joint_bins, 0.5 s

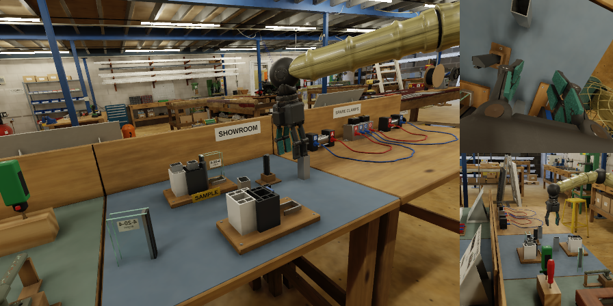R joints 120 48 55 84 -73 -83 -57, 837 -411 145, -2 -8 -100, -100 8 1, 57. Torso joints 570. Camera 348 118 350, 82 -50 -27, -54 -83 -9

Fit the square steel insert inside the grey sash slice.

122 115 112 91 100 122 101 129 127
